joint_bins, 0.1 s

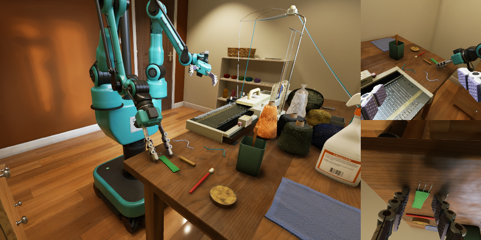R joints 8 30 164 -4 48 6, 563 -265 767, 66 -15 -74, 21 98 0, 42. L joints 26 1 143 71 79 115, 450 120 971, 58 -75 -33, -66 -66 35, 116. Torso joints 15. Camera 948 -625 1095, -60 71 -36, 75 66 4

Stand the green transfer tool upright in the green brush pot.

128 125 126 128 128 128 86 128 128 128 128 128 128 255 128
